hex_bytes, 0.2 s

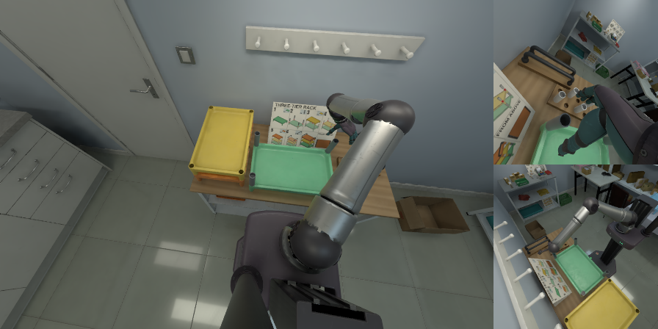R 500 708 563, 0 100 1, 95 1 -33, 96, tips 15 -12 123, 21 106 124, 4 106 125, -13 105 122, -28 102 103. Base. Camera 958, 0 88 48, 100 0 0

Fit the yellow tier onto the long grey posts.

76B74E7B38177E57B93D280088E80980176780D80178A8007FF7977FD8057A7827800800800
